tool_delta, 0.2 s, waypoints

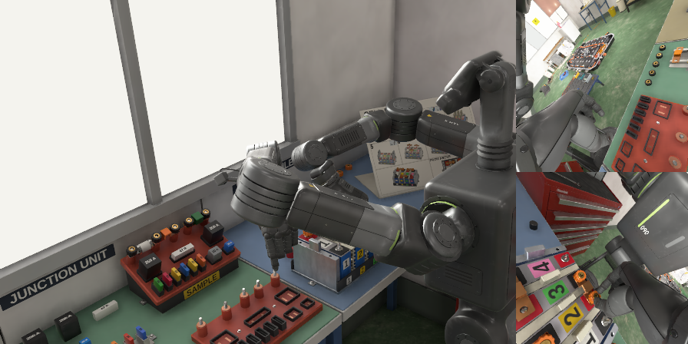R 188 731 1227, 0 100 -1, 94 -1 -35, 0, tips 15 35 124, 16 58 125, 6 44 74, -10 40 66, -21 39 59. L -20 670 1011, 0 100 0, -17 0 99, 20, tips 15 -22 124, 15 -71 126, 7 -43 74, -10 -40 66, -22 -39 59. Base. Camera 1724, -3 41 91, 100 8 0

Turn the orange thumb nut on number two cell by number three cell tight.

R500500499500501486501t500500500i499500501m500500500r500500500l500500500 L499500499501500500501t500500500i500500500m500500499r500500500l501500499 B500500500
